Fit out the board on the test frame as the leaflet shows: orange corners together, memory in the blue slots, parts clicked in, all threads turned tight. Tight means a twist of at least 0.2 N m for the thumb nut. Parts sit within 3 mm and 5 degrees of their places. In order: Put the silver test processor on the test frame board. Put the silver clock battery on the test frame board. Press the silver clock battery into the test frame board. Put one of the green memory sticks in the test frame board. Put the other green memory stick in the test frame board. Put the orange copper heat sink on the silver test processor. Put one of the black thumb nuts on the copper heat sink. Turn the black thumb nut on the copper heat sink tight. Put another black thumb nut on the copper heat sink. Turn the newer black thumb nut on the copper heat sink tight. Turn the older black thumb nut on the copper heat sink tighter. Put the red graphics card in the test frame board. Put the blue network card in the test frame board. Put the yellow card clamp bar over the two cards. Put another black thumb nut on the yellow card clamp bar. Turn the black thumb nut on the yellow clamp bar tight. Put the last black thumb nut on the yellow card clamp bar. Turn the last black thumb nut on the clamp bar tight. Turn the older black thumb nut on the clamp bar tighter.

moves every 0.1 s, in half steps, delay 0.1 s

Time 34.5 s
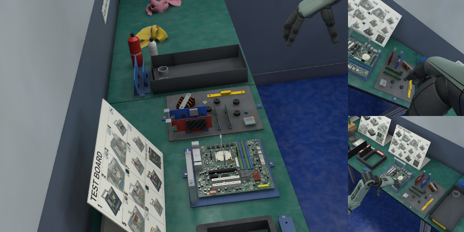C538 R587672552500600500401500516115t519487648i527625649m505626650r484626645e659683520

hold
B503500500
B512500500
B523500500
B534500500
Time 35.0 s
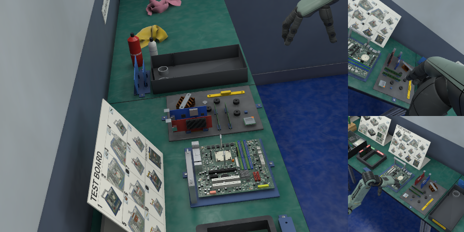C538 R585672552499600500401499516115t519487648i527625649m505626650r484626645e657683520

B543500500
B550500500
B554500500
B555500500
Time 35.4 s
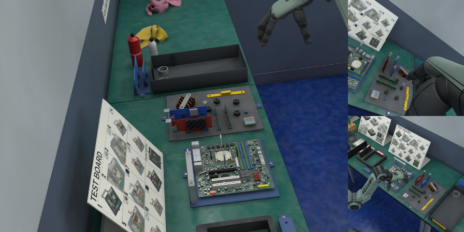C538 R564672556500600500401500516115t519487648i527625649m505626650r484626645e639683523

B555500501
B552500501
B546500500
B537500500
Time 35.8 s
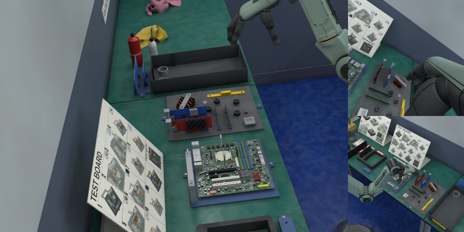C538 R541673559500600500401500516115t519487648i527625649m505626650r484626645e615683527

B528500500
B517500500
hold
hold
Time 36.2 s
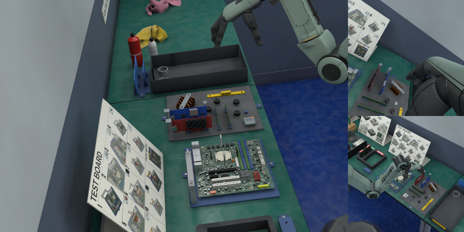C538 R530673561500600500401500516115t519487648i527625649m505626650r484626645e602683529

hold
hold
hold
hold
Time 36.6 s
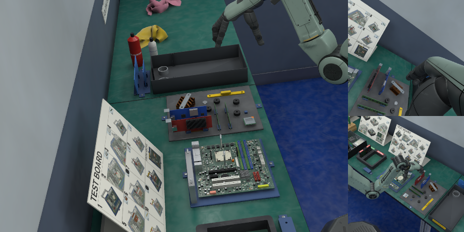C538 R531672561500600500401500516115t519487648i527625649m505626650r484626645e602683529

hold
hold
hold
Ri498500500m500489500r500496501
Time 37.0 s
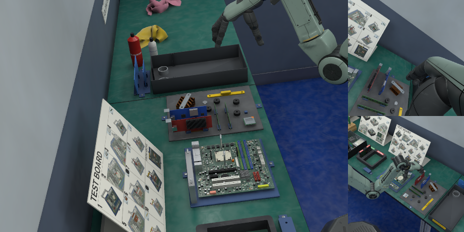C538 R531672561500600500401500516115t519487648i527625649m505626650r484626645e602683529

Ri496500500m500459491r500473498
Ri494500499m502435465r501432476
Ri494500499m503442447r502430446
Rm504469455r503455439
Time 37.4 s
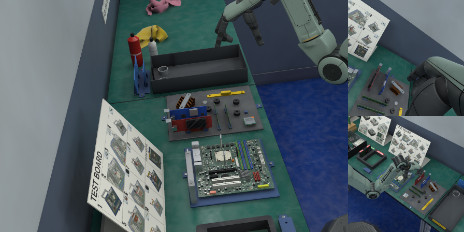C538 R531672561500600500401500516091t519487648i522624649m504570629r483575635e602683529

Rm502493476r502487458
Rm500497492
Rm500499494r500500495
hold
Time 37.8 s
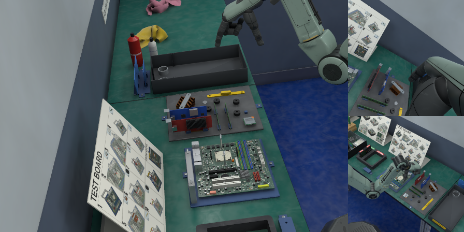C538 R531672561500600500401500516083t519487647i520625648m508553593r486548581e602683529

Rr500500499
hold
Ri500498501
R500518500t500504501i500490502
R500546500t500507501i500486502
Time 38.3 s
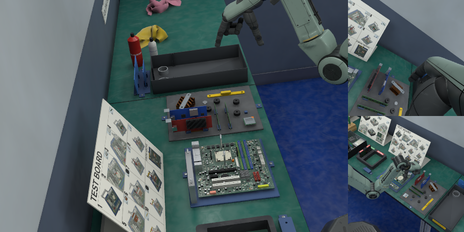C538 R531673561500600500401500516082t519487647i520624649m508552590r486548580e602683529

R501570499t500510501i500486501
R503586497499498501500t500510500i500489500
R503594497497496500500t500510500i500490500
R504596496496496502500t500511500i500489500
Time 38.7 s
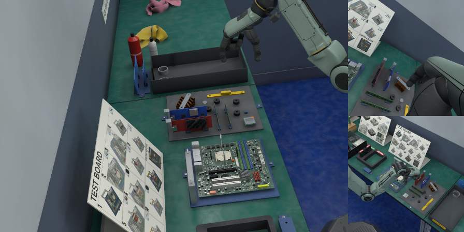C538 R531689560500600499401500515061t520499649i520606650m508552590r486548580e610689523

R505594494494494503500t500511500i500489500
R510594493493490502500t500511500i500496500
R512592490490486502500t500511500i500496500
R514592485484482502500t500502500i500496499
